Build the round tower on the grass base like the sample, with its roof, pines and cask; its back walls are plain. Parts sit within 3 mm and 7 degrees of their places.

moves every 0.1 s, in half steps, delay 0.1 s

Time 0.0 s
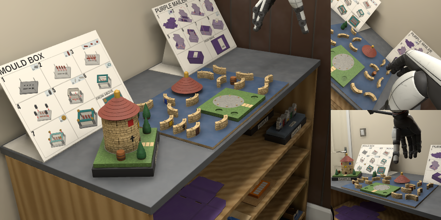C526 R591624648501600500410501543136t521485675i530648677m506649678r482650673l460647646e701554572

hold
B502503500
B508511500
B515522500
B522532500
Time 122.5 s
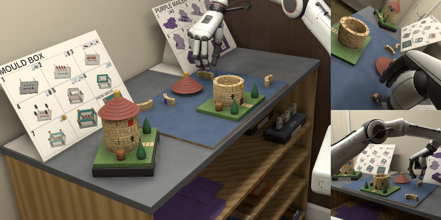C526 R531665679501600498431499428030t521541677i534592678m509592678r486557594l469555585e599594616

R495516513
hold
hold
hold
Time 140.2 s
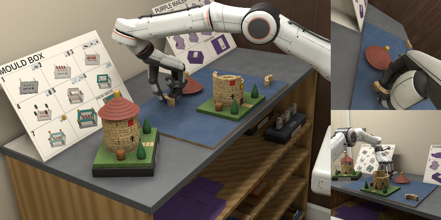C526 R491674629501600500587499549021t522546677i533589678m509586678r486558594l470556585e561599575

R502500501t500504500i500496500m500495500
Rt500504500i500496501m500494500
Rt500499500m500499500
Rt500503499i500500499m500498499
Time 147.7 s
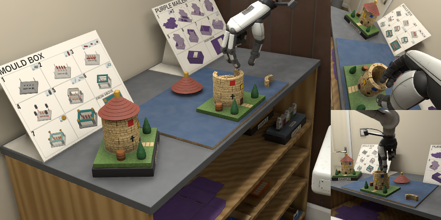C526 R558643627499600501401499488029t521542677i533592678m509592678r486559587l469556579e637553547

R562538585501538498500r500500503l501500502
R561542583501540498500r500500503l500500502
R558546580501538498500r500500503l500500503
R558554578501536498500
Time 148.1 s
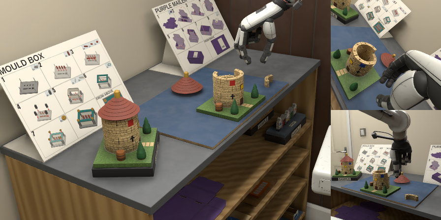C526 R570650644499600499401500516030t521541677i533592678m509592678r486558591l470556581e634553552

R550560566501530498500r500499502l501500502
R540564552503524499500
R525558531503516499500
R510546512l500500501
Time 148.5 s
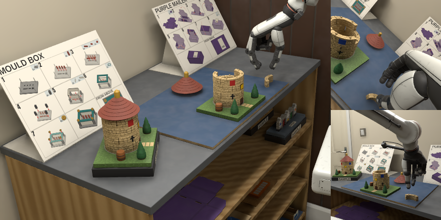C526 R581662659499600498408500538030t521541677i533592678m509592678r486558593l470556584e633553561

R501524503505502498500
hold
hold
hold
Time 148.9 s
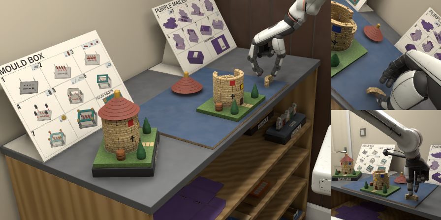C526 R582668661500600499409500541030t521541677i533592678m509592678r486557594l470555585e632554564

hold
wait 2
R499500497
hold
hold
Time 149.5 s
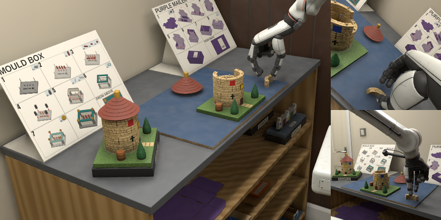C526 R582668660500600500409500541030t521541677i533592678m509592678r486557594l470556585e632554563

hold
R500514500t500505500i500494500m500494500
R500528500
R501530498t500505500i500493500m500494500
R501520498t500504500i500493499m500494499
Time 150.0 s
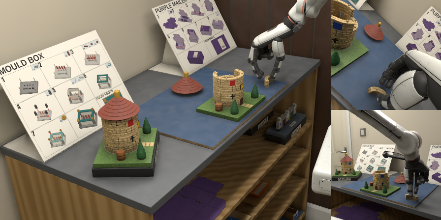C526 R582671661500600499409500541022t521544677i533587679m509588678r486557594l470556585e632554565

R501512498t500504500i500493499m500494499
R501506498t500504500i500494500m500495500
Rt500504500i500496500m500496500
Rt500505500i500495500m500496500
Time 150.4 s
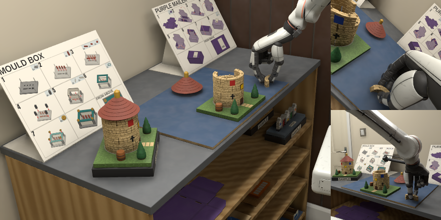C526 R582675660500600499409500541010t521549677i534579678m509581678r486557594l470556585e632554567

Rt500499500i500500499m500495500
Rt500503499i499498499m500499499
Rt501509497i499496498m500498498r500500498l501500498
Rt501514496i499494499m500497498r500500496l501501496
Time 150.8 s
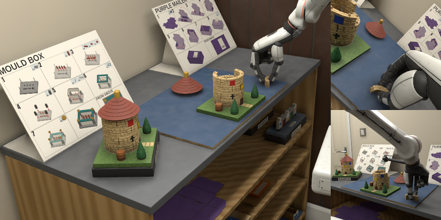C526 R582675660500600500409500541008t521549677i534578678m509578678r486557594l470556585e632554567

Rt501514496i499493498m500495498r500500496
R498496499500502500500r500500496l501501496
R493480495500506500500m499494497r500500496l501501497
R487462489500510500500r500500496l501501497
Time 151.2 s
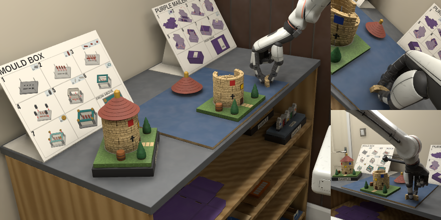C526 R582675660500600500409500542005t521552676i534578678m509579678r486557589l470557580e632554567

R475452480500516500500r500501496l500501497
R463454473500522500500
R461462473500524500500r499501496l500501497
R463468473500524500500
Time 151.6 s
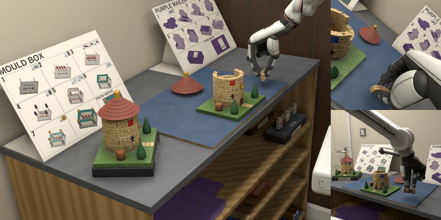C526 R577666657500600499415500552005t521552676i534577678m508579678r486558585l470558576e633553557

R464472476500522500500r499501496l500501497
R468474477500520500500
R472476479500520500500
R472480479499518502500r500502499l500500499
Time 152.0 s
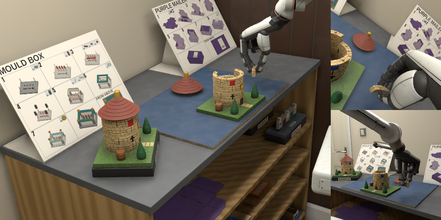C526 R569660652501600499425501566005t521552676i534577678m508579678r486559580l469559573e636553548

R471482480499518502500
R473482481500518500500
R475482482500516500500
R475482482500516500500
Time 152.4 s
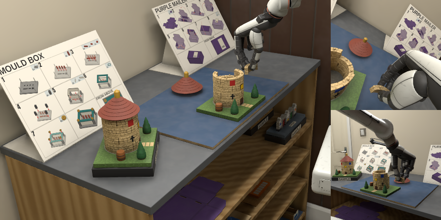C526 R563656648500600500435501576005t521552676i534577678m508579678r486560580l469559572e639553544

R473482481500518500500
R472482479500518500500
R470480478499520502500
R468478477499522502500
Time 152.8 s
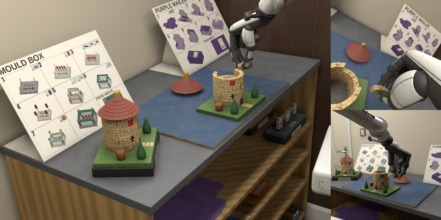C526 R558652644501600500445500584005t521552676i534577678m508579678r486560580l469559572e641553543

R465478474498524499500
R457476471498526499500
R452474469500530500500
R453478467500532500500
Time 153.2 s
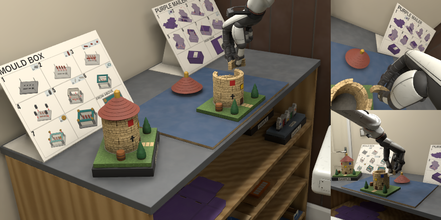C526 R550647638500600500462500592005t521552676i534577678m508579678r486560580l469559572e641553544

R461488473500526500500
R473498481498518499500
R486504491498510499500
hold
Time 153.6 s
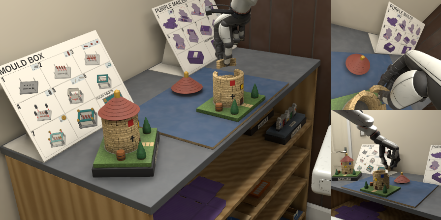C526 R541644633500600500481500598005t521552676i534577678m508579678r486560580l469559572e638553548

hold
hold
hold
R503498499503506503500
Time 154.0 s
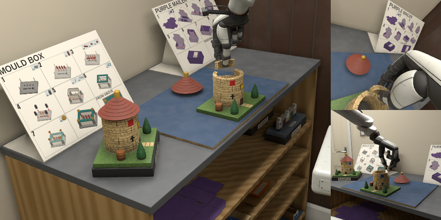C526 R540645632500600500482500598005t521552676i534577678m508579678r486560580l469559572e637553549

R503500499504510506500
R503512497505506504500
R503526497502502501500
R501530496
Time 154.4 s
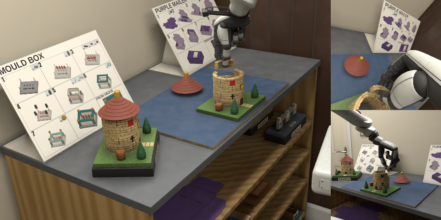C526 R541646632497600503487497599005t521552676i534577678m508579678r486560580l469559572e638553548

R502526494
R501518496
R503510499t503512496i498493497r500501499
R503508499
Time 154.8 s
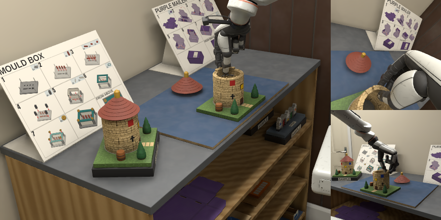C526 R541651631498600503487497599005t521552676i534577678m508579678r486560580l469559572e636553549

R502504501
R500502500
hold
hold
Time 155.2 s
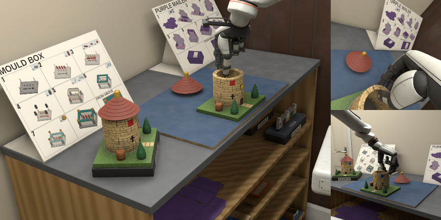C526 R541653631498600503487497599005t521551676i534577678m508578677r486561579l469559572e636553549

hold
R502502501t501506498i499496499m500498499
Rt500499500i500499500m500499500
Ri500501500m500501500
Rt500499500i500502500m500502500
R501500498t500498500i500503500m500503500
R500492500t500497500i500503500m500503500
R502474501t500492500i500510500m500509500r500498505l501498504
